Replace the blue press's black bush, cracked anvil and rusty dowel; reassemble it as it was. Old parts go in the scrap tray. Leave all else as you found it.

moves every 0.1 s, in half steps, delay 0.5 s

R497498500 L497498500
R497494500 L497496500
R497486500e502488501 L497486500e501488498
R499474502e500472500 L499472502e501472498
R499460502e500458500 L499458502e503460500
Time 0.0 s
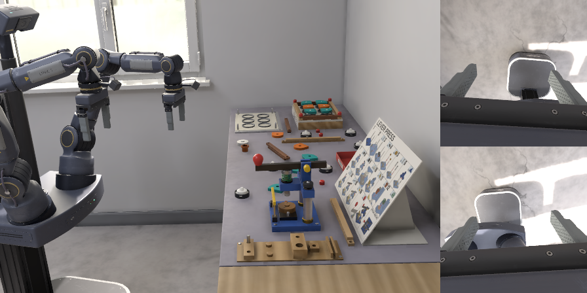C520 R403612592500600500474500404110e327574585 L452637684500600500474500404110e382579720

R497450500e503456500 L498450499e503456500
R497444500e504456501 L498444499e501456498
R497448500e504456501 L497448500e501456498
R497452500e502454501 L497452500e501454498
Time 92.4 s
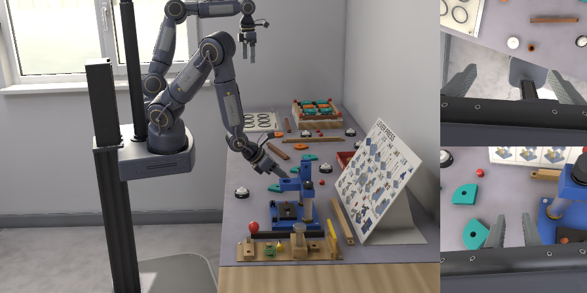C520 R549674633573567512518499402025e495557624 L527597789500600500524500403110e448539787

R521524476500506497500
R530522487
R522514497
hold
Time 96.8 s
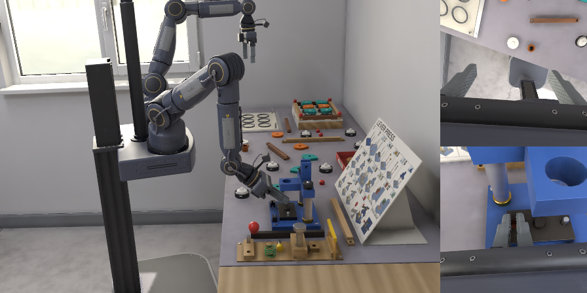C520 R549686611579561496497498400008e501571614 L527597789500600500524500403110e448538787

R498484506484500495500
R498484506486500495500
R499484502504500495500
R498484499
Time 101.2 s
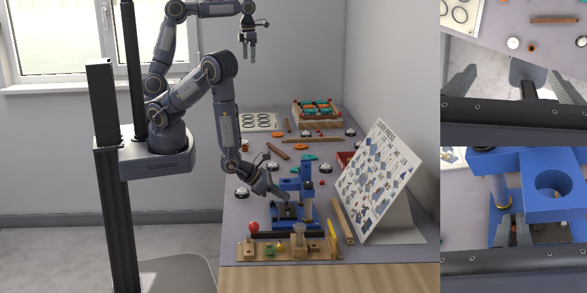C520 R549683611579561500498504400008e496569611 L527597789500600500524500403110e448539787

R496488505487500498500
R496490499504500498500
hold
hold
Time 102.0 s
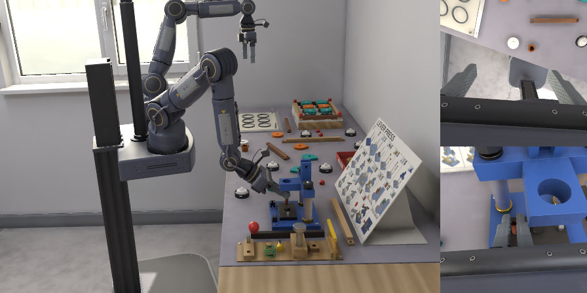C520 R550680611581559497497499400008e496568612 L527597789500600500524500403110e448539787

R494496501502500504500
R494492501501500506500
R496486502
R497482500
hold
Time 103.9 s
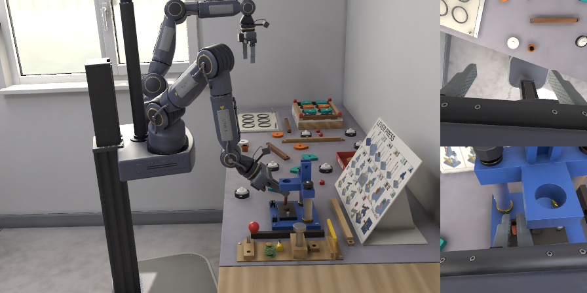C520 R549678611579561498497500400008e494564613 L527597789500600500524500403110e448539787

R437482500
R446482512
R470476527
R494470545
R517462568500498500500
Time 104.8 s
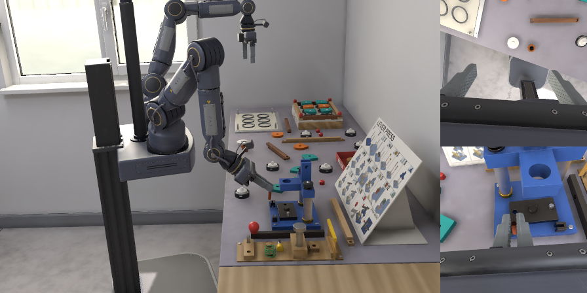C520 R536673613579561498497500400008e486558613 L527597789500600500524500403110e448539787

R596506552
R602510547
R602510547
R602508547
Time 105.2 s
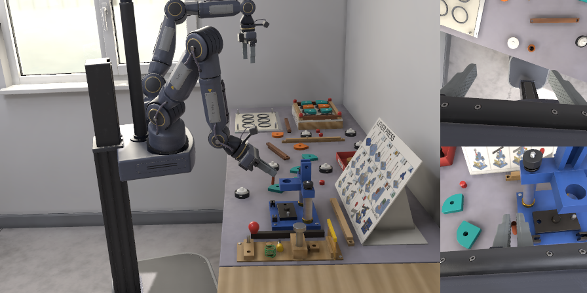C520 R541665627579562498498500400008e486552621 L527597789500600500524500403110e448539787

R592508541
R572506534501498498500
R549504525
R524500511
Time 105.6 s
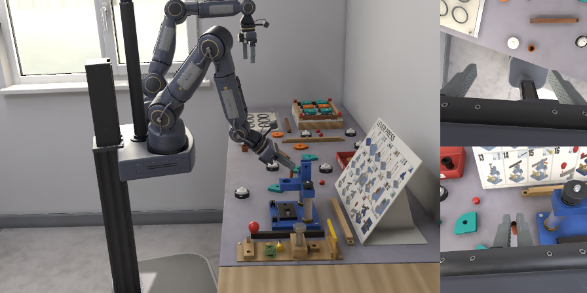C520 R560666638579562499499500400008e495554629 L527597789500600500524500403110e448539787

R508498503
hold
hold
hold
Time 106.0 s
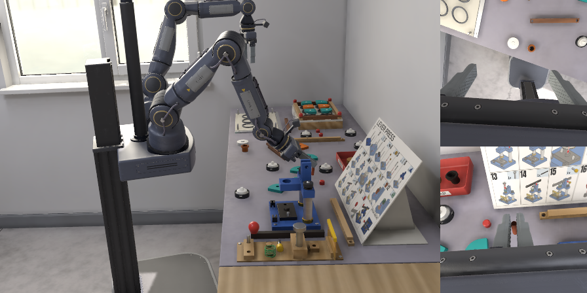C520 R579668647579562499499500400008e505559637 L527597789500600500524500403110e448539787

hold
R496500499
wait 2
R498498499
hold
B500501500
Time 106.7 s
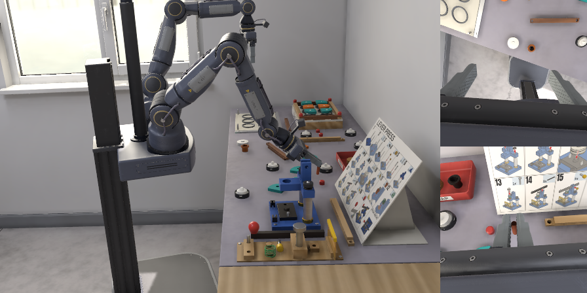C520 R583668649579561500499501400008e507561638 L527597789500600500524500403110e448539787

B502509499
B506523498
R499496504497500500500 B509534497
B509533498
B506521499
hold
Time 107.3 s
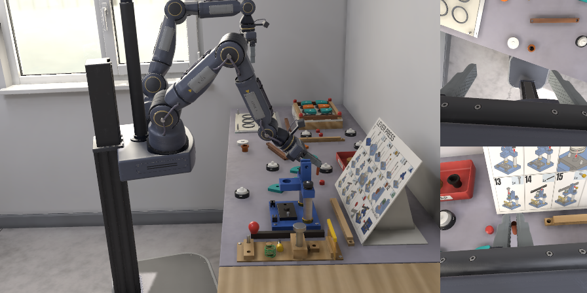C520 R583669648579561500499501400008e507561638 L527597789500600500524500403110e448539787

hold
hold
R498498503
hold
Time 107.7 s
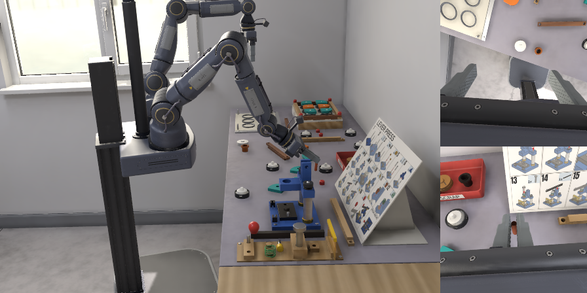C520 R583668660579562499499499400008e507560650 L527597801500600500523500403110e449539798

hold
hold
hold
R514498515500494500500
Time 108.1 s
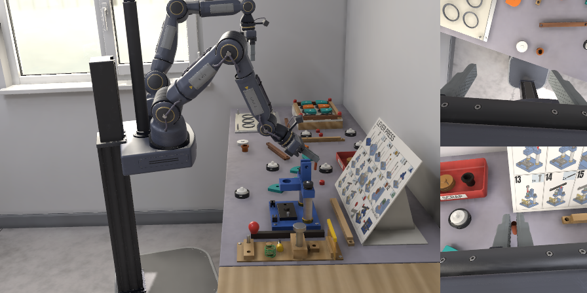C520 R583669660579562499499500400008e506560651 L527596801500600500523500403110e449539799

R532498534500488500500
R555496557500480500500
R570496573500474500500
R580494583501470498500
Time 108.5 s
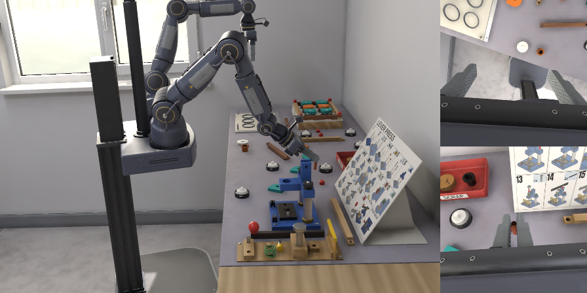C520 R583669661579562499499500400008e507560651 L527597802500600500523500403110e449539800

R582494584501470498500
R582494584501470498500
R581496586500470500500
R581496586500468500500
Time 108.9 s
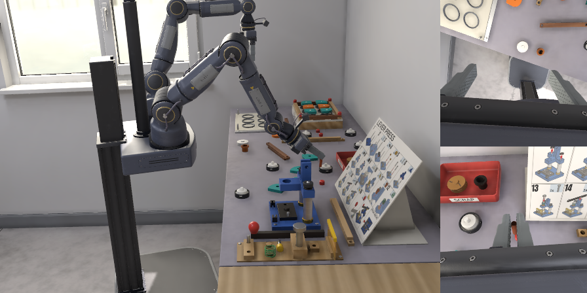C520 R591668669578562507509500400008e509562652 L527597802500600500523500403110e449539800

R575496579501470498500
R561502561501476498500
R545512544501484498500
R525524526501490498500
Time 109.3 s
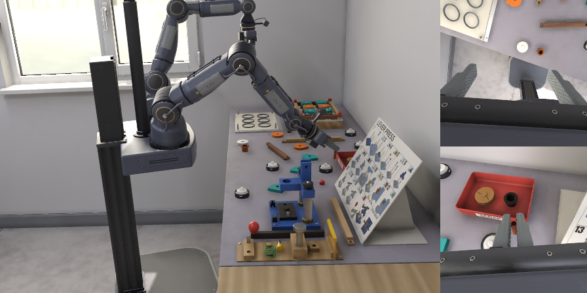C520 R608668686575562523530500404008e515571653 L527597802500600500523500403110e449539800

R510532513
R502522504500498500500
R499508502
hold
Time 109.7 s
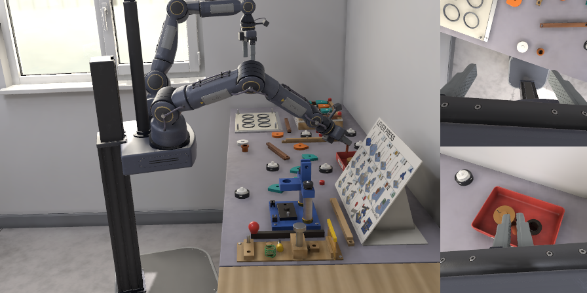C520 R622668701570562537547500412008e522586651 L528597802500600500523500403110e449539800

hold
hold
R496512499
R493526500
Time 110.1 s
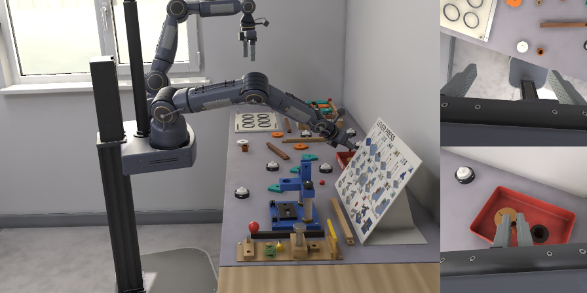C520 R625674703568561539550500413008e525596650 L528597802500600500523500403110e449539800

R493540500
R496542502
R497538500
R497526500500500500510
R498512499
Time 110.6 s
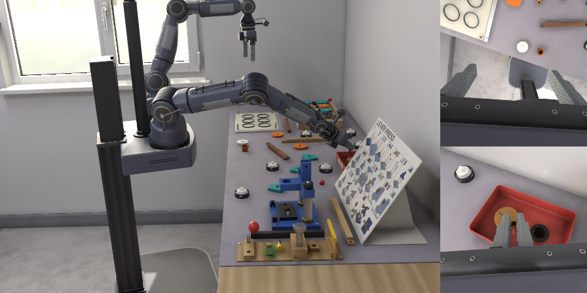C520 R624677703568562539550500413008e525598650 L527597802500600500523500403110e449539800

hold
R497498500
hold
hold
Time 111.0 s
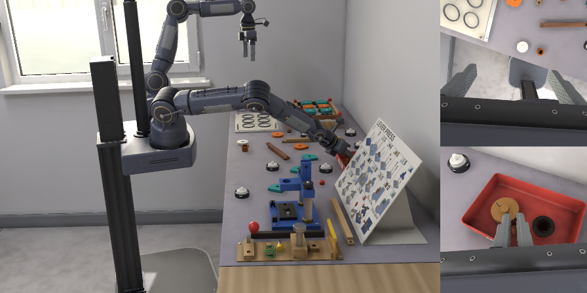C520 R624684704568561539550500413008e526603650 L528597802500600500523500403110e449539800

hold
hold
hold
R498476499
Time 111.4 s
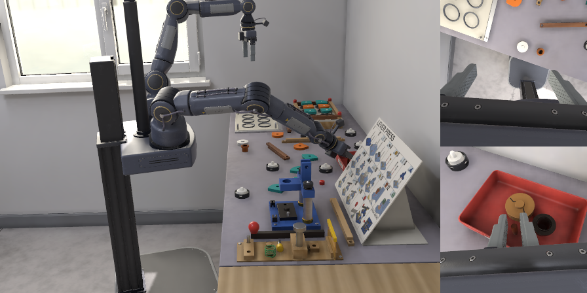C520 R624685704568562539550500413018e526605650 L527597802500600500523500403110e449539800

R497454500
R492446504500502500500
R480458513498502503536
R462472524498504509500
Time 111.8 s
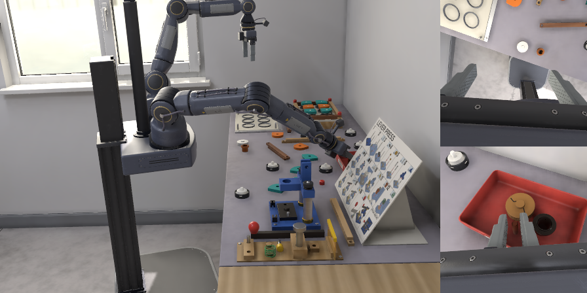C520 R624685704568562539550500413018e526604650 L527597802500600500523500403110e449539800

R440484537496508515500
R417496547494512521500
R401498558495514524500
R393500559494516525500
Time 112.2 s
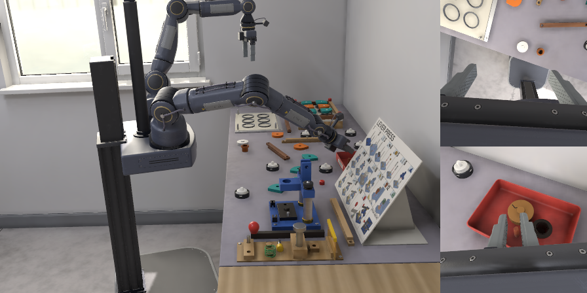C520 R623677704568562539549500413018e525598651 L527597802500600500523500403110e449539800

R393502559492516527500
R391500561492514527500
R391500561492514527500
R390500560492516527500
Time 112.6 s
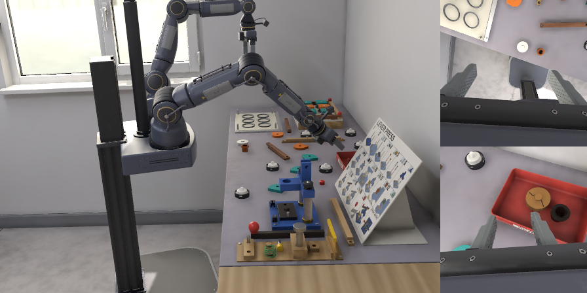C520 R607675713562572532542504410054e521577669 L527597802500600500523500403110e449539800

R389502561494516528500
R389502561494514528500
R390500563494514528500
R391500561492514527500
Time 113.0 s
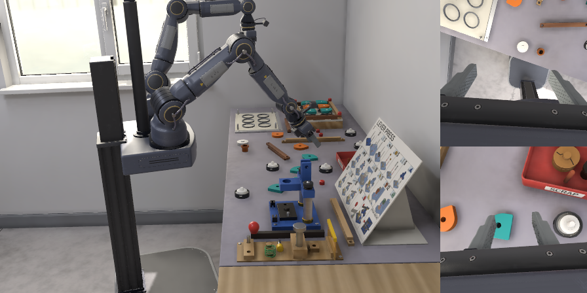C520 R588675724553582524533506406054e514567688 L527597802500600500523500403110e449539800

R389500561492514527500
R393500559492514527500
R391498561494514528500
R391498561495514526500
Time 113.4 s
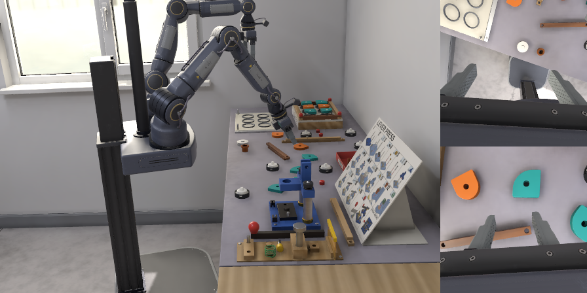C520 R564675737536592514520507402054e498559710 L527597802500600500523500403110e449539800

R391498558495514526500
R401502551495514524500
R419506544496512519500
R447518530498508513500
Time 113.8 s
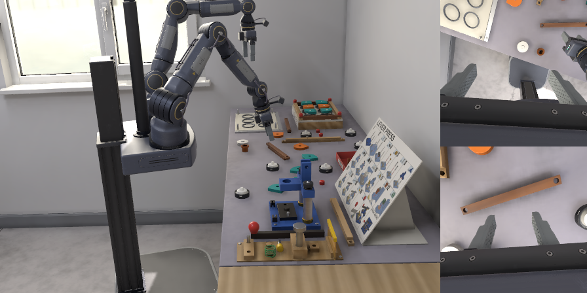C520 R544676748521597506510504401054e489558720 L527597802500600500523500403110e449539800

R472528514
R490524503500500503500
hold
hold
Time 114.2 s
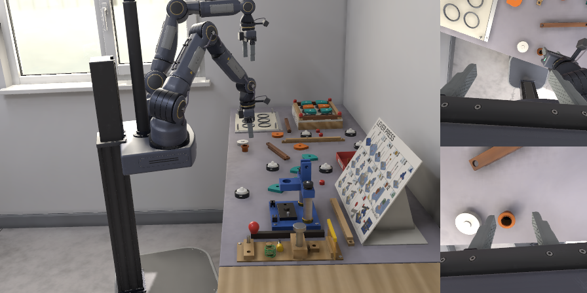C520 R522676761504600501499501400054e479558729 L527597802500600500523500403110e449539800

hold
hold
hold
R500498497
